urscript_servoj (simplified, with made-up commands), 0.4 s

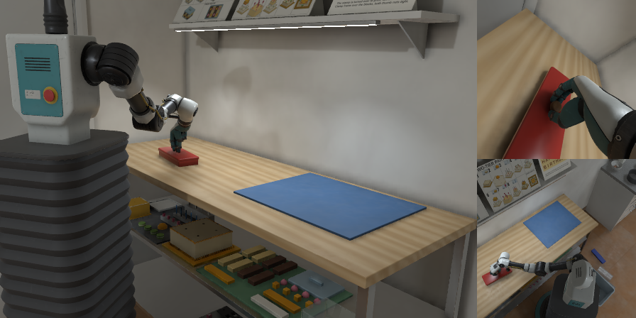R joints 49 -8 50 18 -70 -41, 656 -81 51, 1 0 -100, 72 69 1, 17, tips 14 29 124, 24 60 124, 5 63 125, -10 43 56, -22 42 51. Torso joints 403. Base. Camera -1144 -858 500, 94 26 -25, 27 -96 1
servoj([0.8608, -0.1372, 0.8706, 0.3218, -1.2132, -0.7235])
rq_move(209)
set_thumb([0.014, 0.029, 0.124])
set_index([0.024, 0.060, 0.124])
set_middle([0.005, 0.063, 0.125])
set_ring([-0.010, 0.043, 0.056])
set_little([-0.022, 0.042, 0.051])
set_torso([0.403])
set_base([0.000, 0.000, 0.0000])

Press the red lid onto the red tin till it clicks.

servoj([0.8604, -0.1383, 0.8530, 0.3256, -1.2040, -0.7274])
rq_move(248)
set_thumb([0.016, 0.048, 0.118])
set_index([0.023, 0.054, 0.122])
set_middle([0.005, 0.054, 0.121])
set_ring([-0.010, 0.043, 0.055])
set_little([-0.021, 0.041, 0.052])
set_base([0.000, 0.000, -0.0004])
